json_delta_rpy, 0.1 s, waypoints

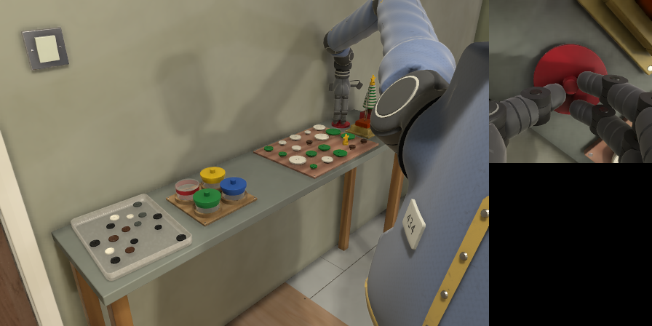R -66 -1203 31, -1 0 -100, 19 98 0, 7, tips 0 -16 176, 15 16 178, -15 10 178. Base. Camera 387 376 612, -2 -90 -44, -100 4 -3

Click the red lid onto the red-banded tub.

{"arm": {"position": {"x": 0.7, "y": -0.3, "z": -3.4}, "rotation": {"roll": 0.1, "pitch": 0.2, "yaw": 0.2}, "grip": 0.00, "thumb": {"thumb_x": 0.0, "thumb_y": 10.0, "thumb_z": -3.5}, "index": {"index_x": 0.0, "index_y": -8.0, "index_z": -2.5}, "middle": {"middle_x": 0.0, "middle_y": -6.1, "middle_z": -2.5}}}
